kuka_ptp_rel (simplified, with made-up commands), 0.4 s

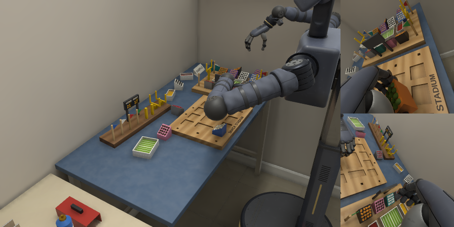R joints 87 99 -72 133 97 -64 6, 380 -329 323, 0 0 -100, 87 50 0, 61, tips 15 8 124, 21 84 125, 4 85 125, -13 85 121, -27 87 109. L joints 67 40 -90 120 60 -50 13, 404 17 124, 0 0 -100, -33 94 0, 48, tips 16 -15 124, 21 -79 125, 4 -78 125, -13 -78 121, -28 -75 109. Torso joints 799. Base. Camera -65 1410 976, 43 -73 -53, -87 -49 -3

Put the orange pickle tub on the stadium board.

R: PTP_REL {A1 0.03, A2 -0.11, A3 0.06, A4 0.09, A5 -0.09, A6 -0.09, A7 0.22}
R: GRIP(61.2)
L: PTP_REL {A1 0.58, A2 -16.56, A3 -3.14, A4 -12.45, A5 11.28, A6 0.98, A7 -19.73}
L: GRIP(33.5)
L: SET_thumb({thumb_x -1.0, thumb_y -0.3, thumb_z -0.1})
